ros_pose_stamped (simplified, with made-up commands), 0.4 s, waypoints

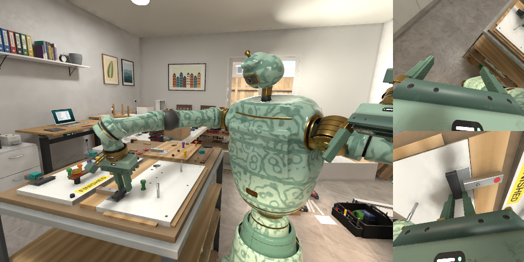R 634 -160 61, -19 -15 -97, 61 -79 0, 19. L 369 372 254, 54 -22 -81, -38 -92 -1, 110. Base. Camera 798 458 376, -58 -79 -20, -81 59 2
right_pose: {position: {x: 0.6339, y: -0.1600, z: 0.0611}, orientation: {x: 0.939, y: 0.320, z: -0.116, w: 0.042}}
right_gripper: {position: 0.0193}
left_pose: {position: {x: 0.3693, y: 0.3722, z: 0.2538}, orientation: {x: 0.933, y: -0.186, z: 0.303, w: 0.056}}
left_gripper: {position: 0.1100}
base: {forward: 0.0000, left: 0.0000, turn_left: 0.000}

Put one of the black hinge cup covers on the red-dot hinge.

right_pose: {position: {x: 0.6336, y: -0.1603, z: 0.0537}, orientation: {x: 0.940, y: 0.320, z: -0.116, w: 0.042}}
right_gripper: {position: 0.0000}
left_pose: {position: {x: 0.3694, y: 0.3719, z: 0.2538}, orientation: {x: 0.933, y: -0.186, z: 0.302, w: 0.056}}
base: {forward: 0.0000, left: 0.0001, turn_left: 0.000}
